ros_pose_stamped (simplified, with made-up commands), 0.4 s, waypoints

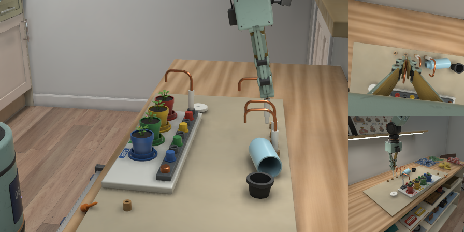R 777 -112 1003, 19 -6 -98, -33 -94 0, 5. Base. Camera 348 -1257 1412, 16 91 -37, 98 -17 -1
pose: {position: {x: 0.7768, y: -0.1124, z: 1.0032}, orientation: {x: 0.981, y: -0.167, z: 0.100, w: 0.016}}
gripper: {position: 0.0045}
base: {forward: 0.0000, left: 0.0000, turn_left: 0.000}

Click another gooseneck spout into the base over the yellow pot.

pose: {position: {x: 0.6250, y: -0.0779, z: 1.0306}, orientation: {x: 0.981, y: -0.179, z: 0.076, w: 0.014}}
gripper: {position: 0.0000}
base: {forward: 0.0000, left: -0.0001, turn_left: 0.000}
